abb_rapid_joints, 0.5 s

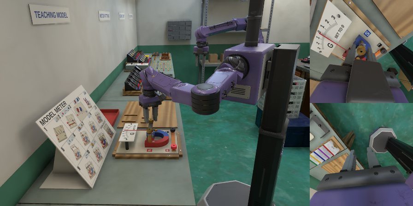R joints 158 51 34 119 -28 -93 -30, 420 -245 244, 0 0 -100, -97 -22 0, 35. L joints 129 101 50 124 -60 -113 35, 370 417 101, 0 0 -100, -46 -89 0, 34. Torso joints 727. Base. Camera -219 1217 558, 54 -77 -35, -82 -57 -2
T_ROB_R: MoveAbsJ [157.5,51.1,34.2,119.2,-28.0,-93.1,-30.4], vmax, fine, tool0;
T_ROB_R: g_MoveTo 34.8;
T_ROB_L: MoveAbsJ [129.0,101.2,49.9,124.2,-59.5,-113.1,35.4], vmax, fine, tool0;
T_ROB_L: g_MoveTo 34.5;
Set_torso [727.2];
Set_base [0.0,0.0,0.0];

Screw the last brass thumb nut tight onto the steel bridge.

T_ROB_L: MoveAbsJ [123.1,100.3,55.2,124.3,-59.7,-111.4,103.9], vmax, fine, tool0;
